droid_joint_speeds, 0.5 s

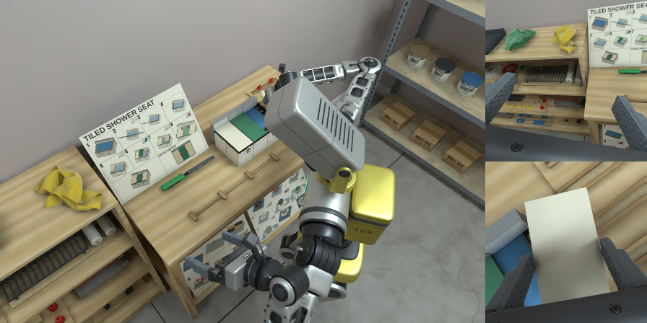R joints 80 108 -80 136 -118 86 87, 298 -482 166, 27 -42 -87, -84 -54 0, 74. L joints 27 67 52 142 -81 99 6, 297 304 430, 89 -28 -37, -42 -81 -41, 110. Torso joints 446. Base. Camera 143 596 1196, 15 -57 -80, -96 -26 0

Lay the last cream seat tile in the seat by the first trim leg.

[-0.05, -0.21, 0.04, 0.11, -0.01, -0.18, -0.31, 0.42, 0.00, 0.00, 0.00, 0.00, 0.00, 0.00, 0.00, 0.00, -0.001, 0.000, 0.000, 0.000]
